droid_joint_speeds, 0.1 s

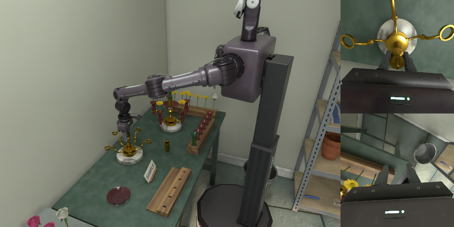R joints 102 84 -126 103 -66 -4 -20, 374 -446 191, 0 0 -100, -78 -62 0, 44. L joints 77 38 -104 50 -67 6 123, 579 366 138, 0 0 -100, -33 95 0, 32. Torso joints 852. Base. Camera -299 1187 984, 49 -71 -51, -83 -56 -3

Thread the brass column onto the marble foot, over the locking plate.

[0.00, -0.01, 0.00, -0.01, 0.00, 0.00, 0.00, 0.60, -0.04, -0.06, -0.01, -0.10, 0.03, 0.02, -0.03, 0.79, 0.000, 0.000, 0.000, 0.00]
